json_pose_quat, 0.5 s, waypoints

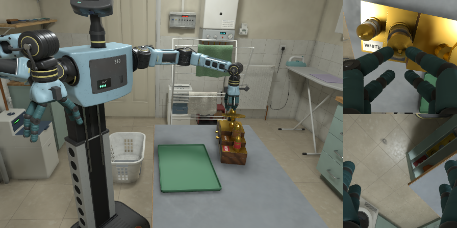R 327 -372 393, 0 0 -100, 0 100 0, 112, tips 19 -66 131, 19 66 131, -19 66 131, -19 -66 131. L 454 563 195, 0 0 -100, 66 -75 0, 14, tips 19 14 131, 19 -16 131, -19 -14 131, -19 15 131. Base. Camera 936 -655 707, -54 74 -41, 80 60 4
{"right": {"position": [0.327, -0.372, 0.393], "rotation": [0.001, 0.000, -1.000, 0.000], "gripper": 0.112, "thumb": [0.019, -0.066, 0.131], "index": [0.019, 0.066, 0.131], "middle": [-0.019, 0.066, 0.131], "ring": [-0.019, -0.066, 0.131]}, "left": {"position": [0.454, 0.563, 0.195], "rotation": [0.001, -0.936, -0.351, -0.002], "gripper": 0.014, "thumb": [0.019, 0.014, 0.131], "index": [0.019, -0.016, 0.131], "middle": [-0.019, -0.014, 0.131], "ring": [-0.019, 0.015, 0.131]}, "base": [0.000, 0.000, 0.000]}

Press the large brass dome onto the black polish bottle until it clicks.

{"right": {"position": [0.327, -0.373, 0.393]}, "left": {"position": [0.454, 0.562, 0.181], "gripper": 0.000, "thumb": [0.019, 0.008, 0.129], "index": [0.019, -0.007, 0.128], "middle": [-0.019, -0.006, 0.128], "ring": [-0.019, 0.006, 0.128]}}
